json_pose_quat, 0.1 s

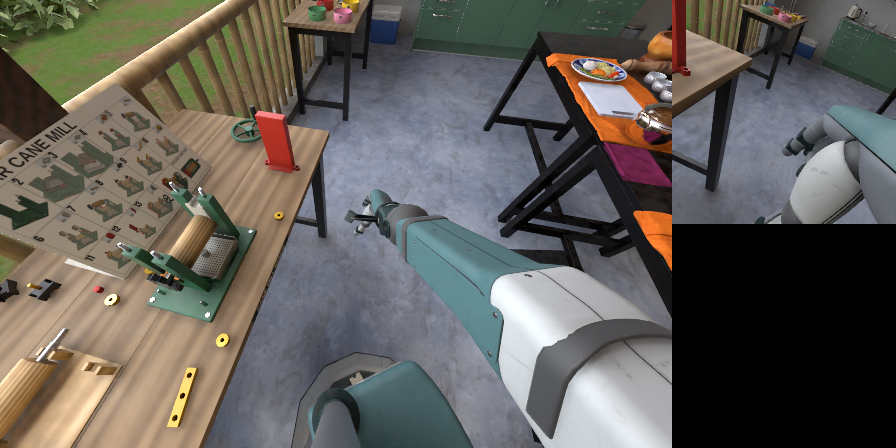R 160 539 827, -26 27 -93, 63 78 5, 53, tips 15 0 124, 16 93 127, 6 44 75. Base. Head 68 57. Camera -34 238 1337, 20 50 -84, 93 -37 0
{"arm": {"position": [0.160, 0.539, 0.827], "rotation": [0.172, -0.321, -0.927, -0.087], "gripper": 0.053, "thumb": [0.015, 0.000, 0.124], "index": [0.016, 0.093, 0.127], "middle": [0.006, 0.044, 0.075]}, "base": [0.000, 0.000, 0.000], "head": [1.193, 1.000]}

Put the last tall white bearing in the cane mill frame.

{"arm": {"position": [0.158, 0.534, 0.815], "rotation": [0.126, -0.271, -0.953, -0.053], "gripper": 0.046, "thumb": [0.015, 0.010, 0.125], "index": [0.015, 0.092, 0.127], "middle": [0.006, 0.044, 0.072]}}
